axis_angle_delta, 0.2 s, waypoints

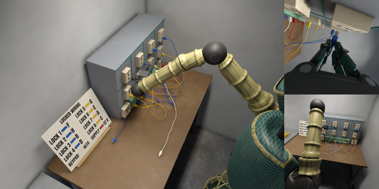R 851 -228 341, 19 -98 1, 0 1 100, 14. Base. Camera 295 818 1265, 36 -61 -71, -86 -51 0

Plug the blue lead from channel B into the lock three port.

position: 0.8 0.0 0.1; rotation: 0.29 -0.47 -0.83 0.9; gripper: 0.0
base: 0.0 0.0 0.0
